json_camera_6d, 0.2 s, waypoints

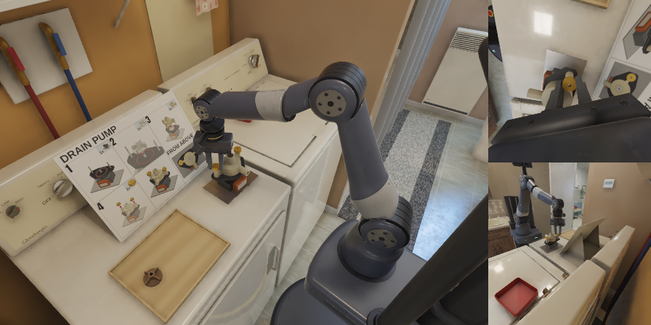R -91 9 920, 0 72 69, -99 -8 8, 25. Camera 757, 0 -73 -69
{"arm": {"position": [-0.091, 0.009, 0.920], "rotation": [-0.115, 0.685, -0.719, -0.993, -0.078, 0.085], "gripper": 0.025}}

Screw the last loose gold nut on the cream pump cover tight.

{"arm": {"position": [-0.091, 0.009, 0.920], "rotation": [-0.340, 0.650, -0.680, -0.940, -0.232, 0.249], "gripper": 0.000}}
